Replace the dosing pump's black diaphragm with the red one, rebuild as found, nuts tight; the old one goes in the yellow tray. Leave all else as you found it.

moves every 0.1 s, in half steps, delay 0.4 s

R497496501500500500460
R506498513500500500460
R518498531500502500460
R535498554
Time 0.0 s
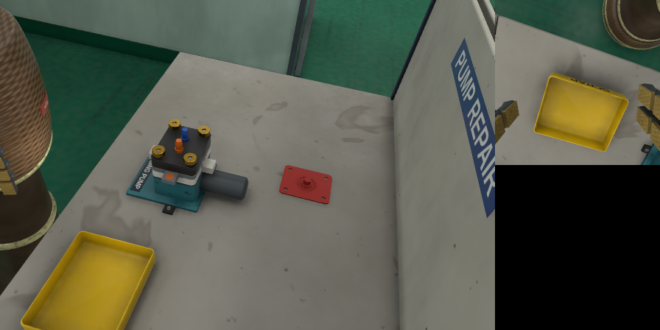C545 R416630336500600500486500599132e381479391

R552500576
R562502589501500498460
R564502594501502498460
R564500594501502498460
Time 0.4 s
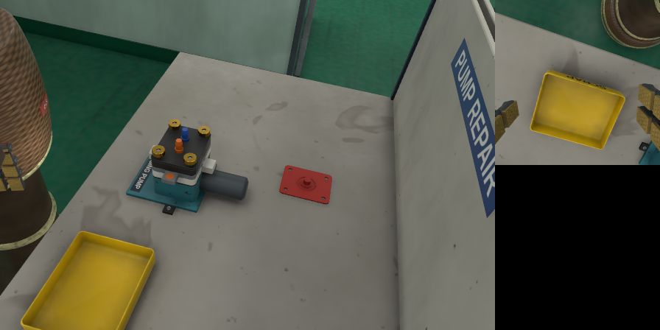C545 R420630341500600500487500599131e383478394

R566500595503502499460
R567500593503500499460
R566502595503500499460
R566502595501502498460
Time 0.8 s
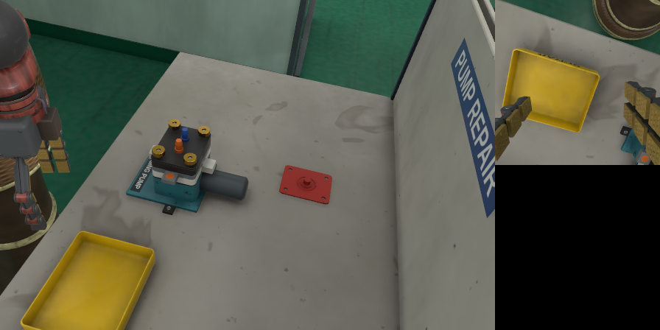C545 R433632361500600499489501599100e389477403

R566500595501502498462
R566500595
R565500592
R554500577503502499500
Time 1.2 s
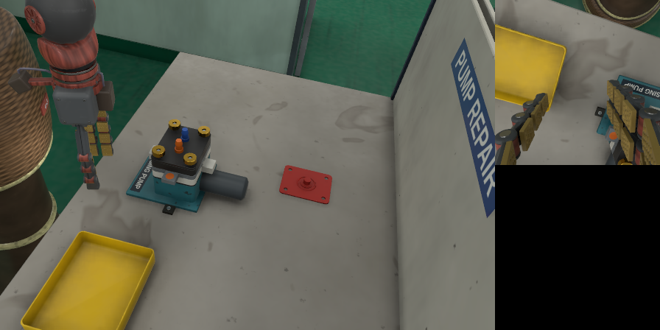C545 R446632378499600499489501599067e395477410

R538500556
R522500532
hold
R499496502
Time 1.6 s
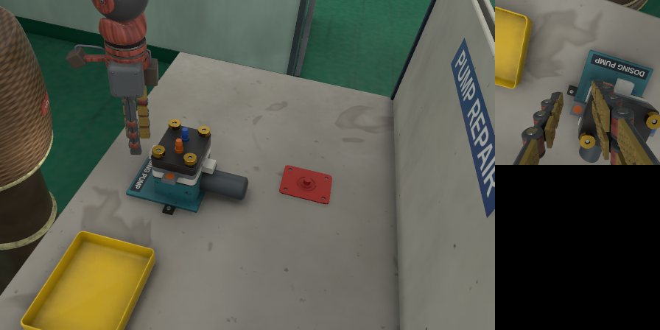C545 R459633397499600499490501599034e402478420

hold
hold
hold
hold
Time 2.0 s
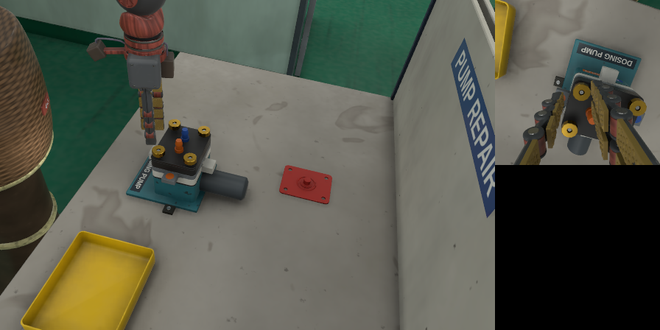C545 R464634403499600500491500600034e405479423

R497494503
hold
hold
hold
R499500502
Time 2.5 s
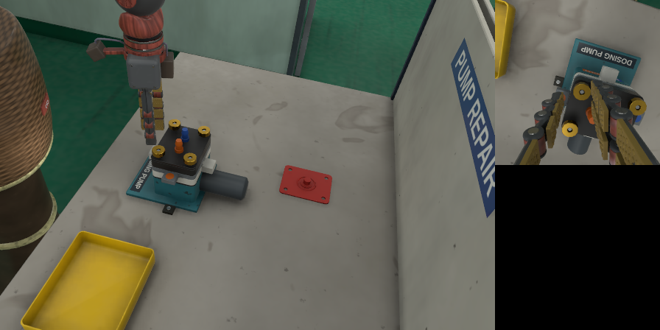C545 R464633403500600500491500600034e405479423

R502514505500502500500
R507532509500504500500
R509546510498506499500
R508548507
R502540505501502498500
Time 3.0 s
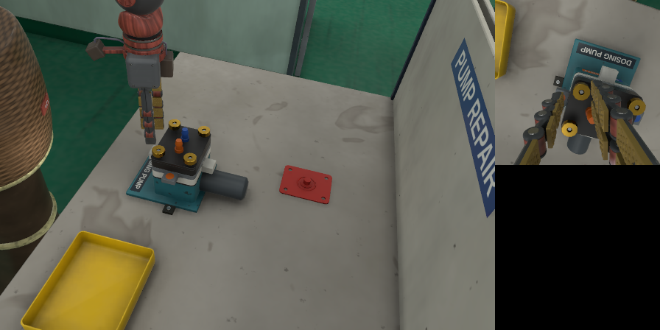C545 R464634403500600500491500600034e406480423

R499530502
R496516500
hold
hold
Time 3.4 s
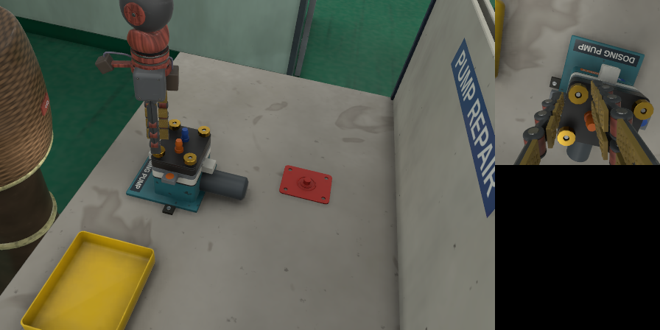C545 R466643405500600499494500600034e413486422

R499494502498500499480
hold
hold
hold
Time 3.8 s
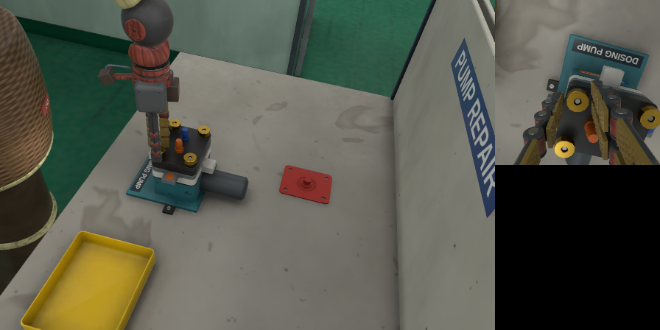C545 R466647405500600500494500600034e414488421

hold
hold
hold
hold
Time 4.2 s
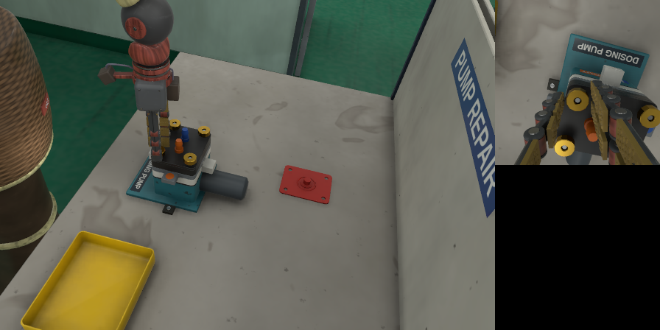C545 R466647405500600499494501600027e414488422

hold
hold
R497496501500462500500
R497496501500420500500
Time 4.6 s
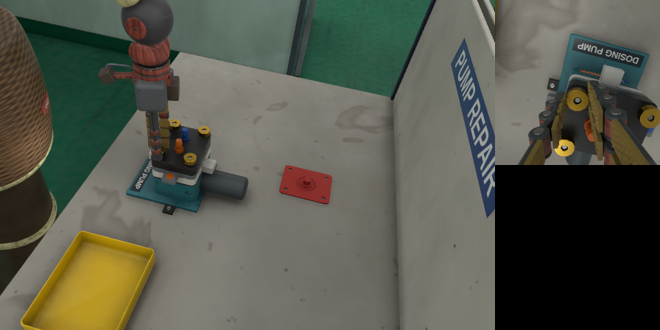C545 R466647405500600500494500600026e414488422

R497496501500400500500
R497496501500400500500
R497496501500400500500
R497496501500400500500
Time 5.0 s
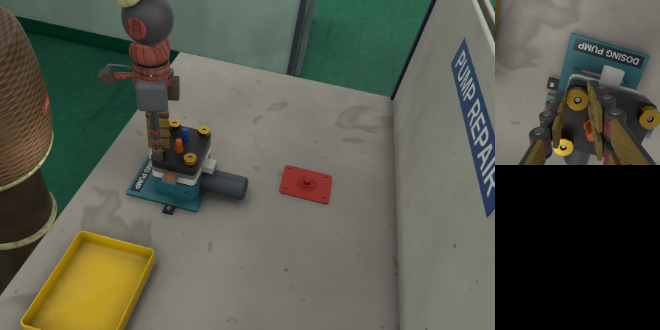C545 R466647405500600500485500599025e414488422

R497496501500400500500
R497496501500400500500
R497496501500400500500
R497496501500400500500
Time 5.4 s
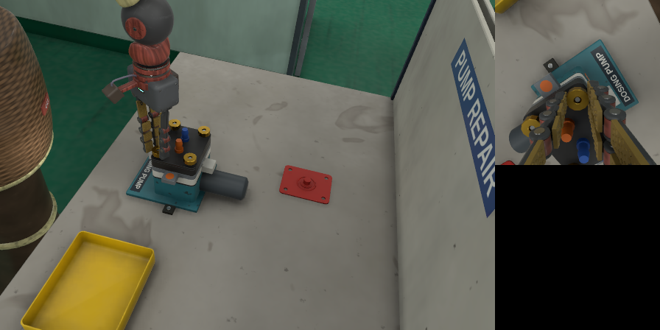C545 R466647405500600500418500557025e414488422

R497496501500400500500
R497496501500400500500
R497496501500398500500
R497496501500406500510
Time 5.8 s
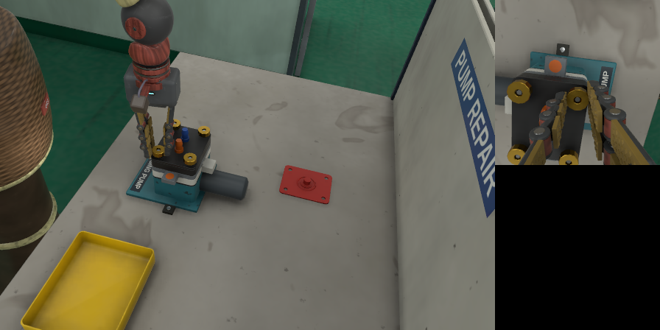C545 R466647405500600500400500497025e414488422

R497496501500440500507
R499496502500476500500
hold
R497498501
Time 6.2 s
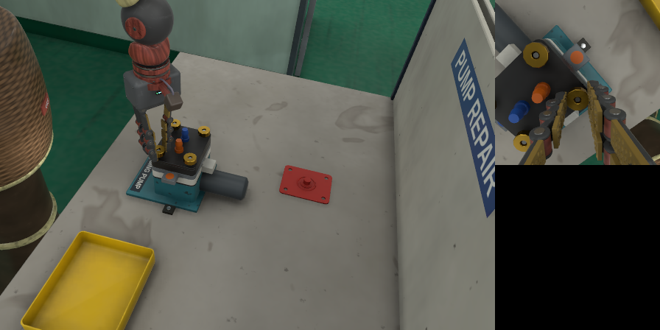C545 R466647405500600500434500425025e414488422

hold
hold
hold
hold
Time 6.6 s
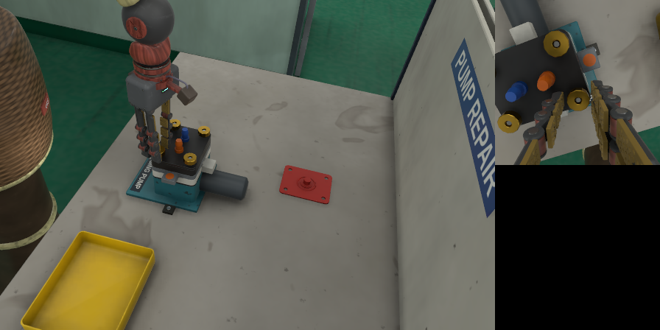C545 R466646405500600500449500414032e414488422

R497496501500546500500
R497496501500592500500
R497496501500614500500
R497498501500616500500
R497498501498616499500
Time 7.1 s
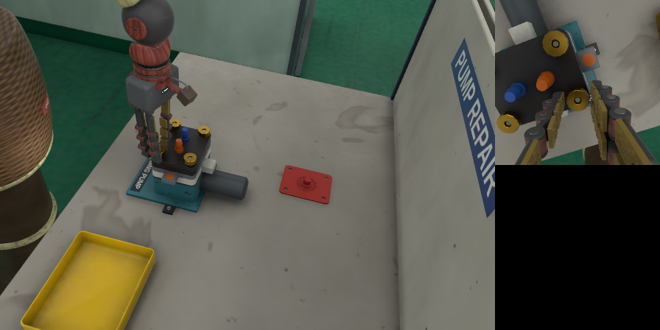C545 R466647405500600500446500416032e414488422

R497496501498614499500
R499496502500614500500
R499496502500616500500
R497498501500616500500
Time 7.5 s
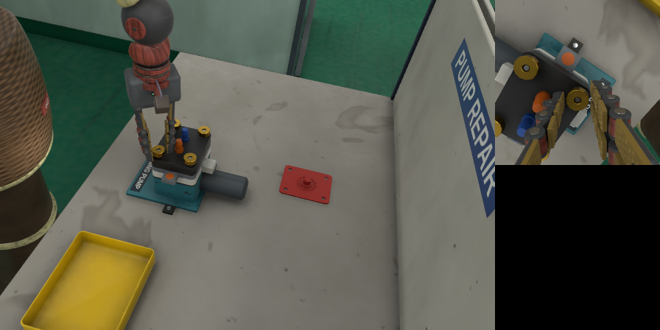C545 R466647405500600500404500471032e414488422

R497496501500614500500
R497496501500614500500
R498496499500616500500
R497496501500616500500
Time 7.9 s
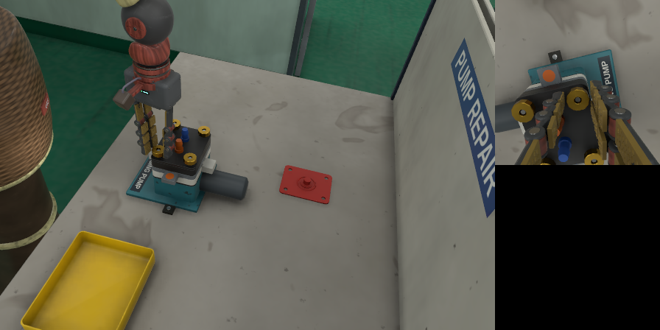C545 R466647405500600500420500560032e414488422

R497496501500614500500
R497496501500614500500
R497496501500616500500
R497496501500616500500
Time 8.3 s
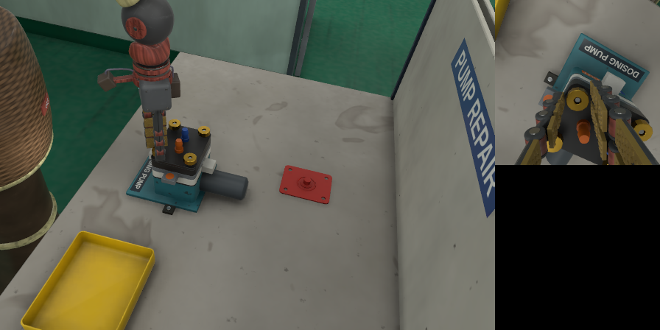C545 R466647405500600500491500600032e413488422

R497496501500614500500
R497498501500614500500
R499498502500616500500
R499496502498616499500
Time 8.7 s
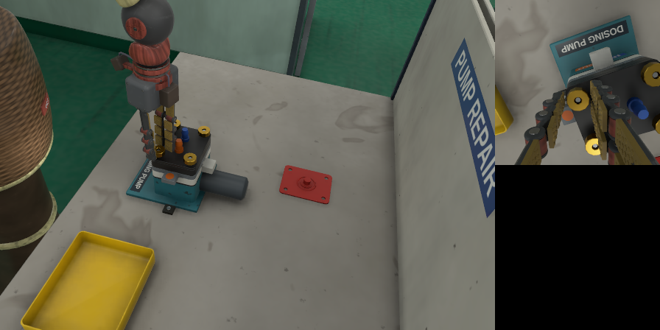C545 R466647405500600500559500580032e413488422

R497496501498614499500
R497496503500614500500
R497496503500616500500
R499496502500616500500
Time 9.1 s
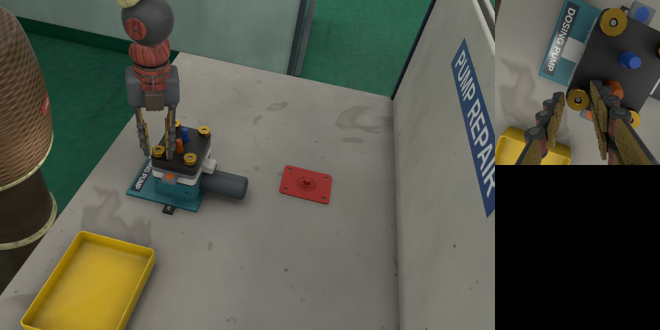C545 R466647405500600500600500500032e413488422

R499498502500614500487
R497498501500614500500
R497496501498608499500
R497496501498570499500
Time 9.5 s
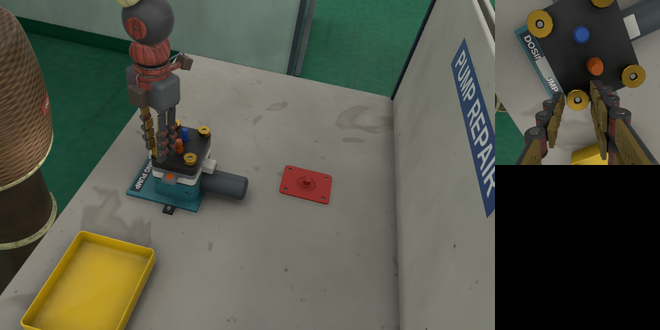C545 R466646405500600500567500426032e413488422

hold
hold
hold
R498496499500500500493
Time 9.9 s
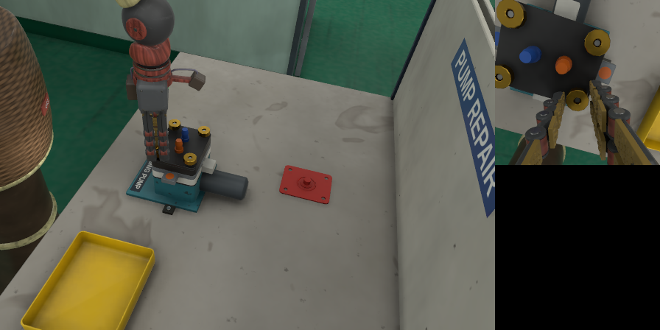C545 R466647405500600500495500400026e413488422

R498496499500500500504
hold
hold
R498496499500454500500
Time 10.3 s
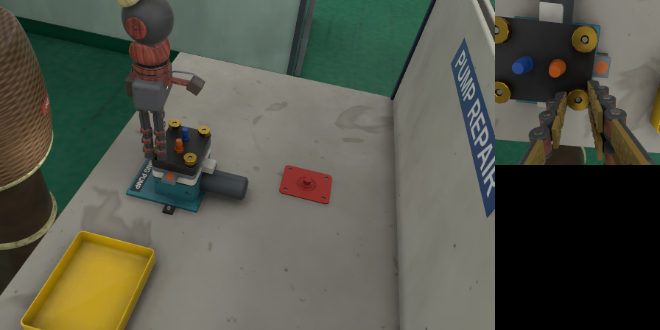C545 R466647405500600500491500400025e413488422

R498496499501406498500
R498496499501384498500
R498496499500384500500
R500496500500384500500
R500496500500384500500
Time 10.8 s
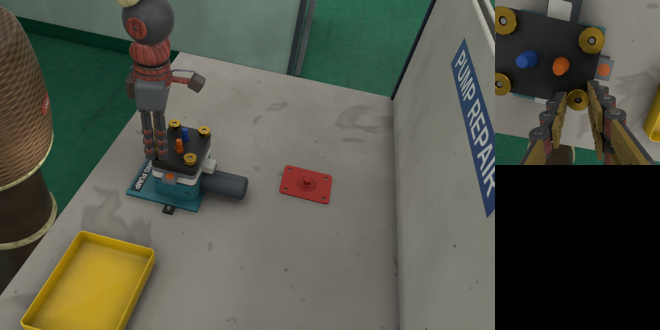C545 R466647405500600500522500402025e413488422

R500496500501384498500
R500496500501384498500
R500496500500384500500
R499496502498384499500
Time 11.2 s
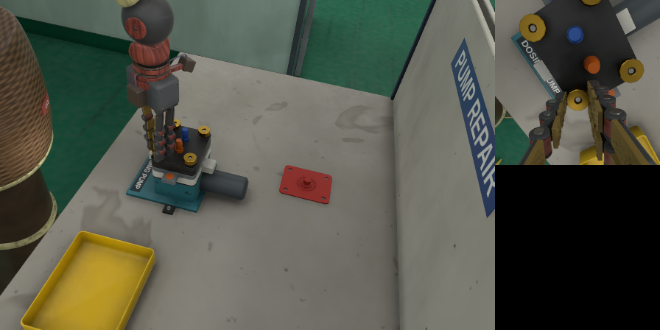C545 R466647405500600500587500451025e413488422

R499496502500384500500
R499496502500386500500
R499496502500386500500
R497496501501384498500
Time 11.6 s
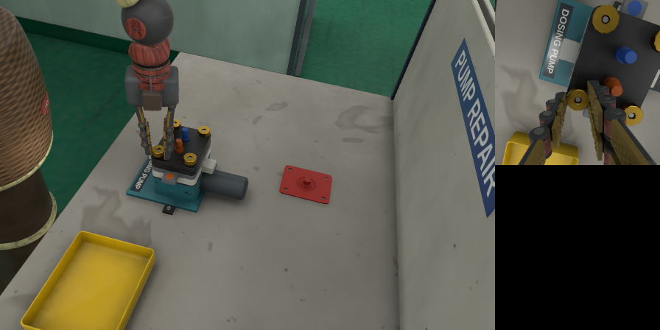C545 R466647405500600500598500522025e413488422

R497496501501384498500
R497496501500386500500
R497496501500386500500
R497496501500384500500
